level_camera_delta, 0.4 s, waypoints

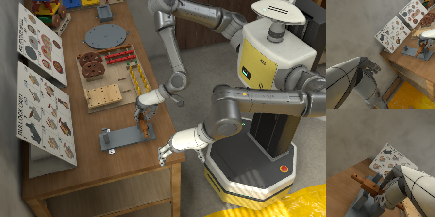R -126 1076 911, -31 95 -9, -91 -32 -24, 6, tips 16 35 134, 17 66 135, 7 48 68, -11 47 60. L 33 881 590, 0 100 0, 100 0 -5, 104, tips 9 10 133, 25 -112 135, 7 -113 135, -11 -113 131. Base. Camera 1174, -3 74 67, 100 3 0

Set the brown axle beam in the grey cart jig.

R501502501500501495494t505539481i507463480m500500500r500499501 L500500500500500500500 B500500500
